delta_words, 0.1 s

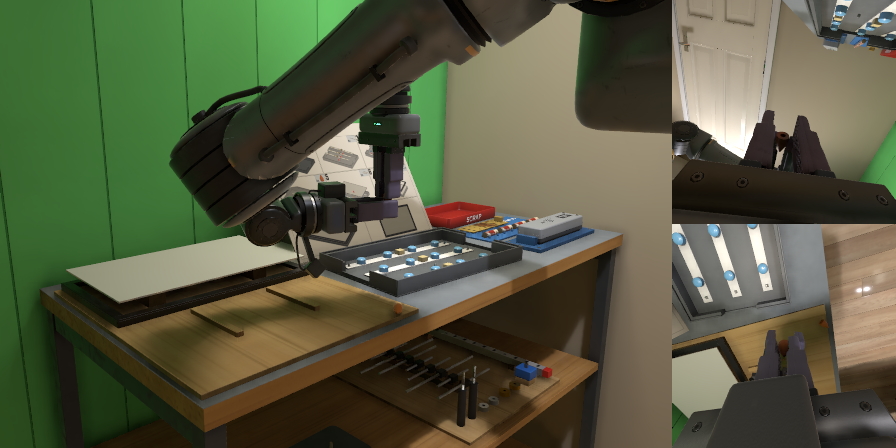R 85 158 940, 0 100 0, 62 0 -78, 12. L 81 187 938, 92 0 40, -40 0 92, 24. Base. Camera 342, 0 22 97, 100 0 0

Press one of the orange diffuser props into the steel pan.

R right 12 away 10 close 12 L left 8 down 1 near 4
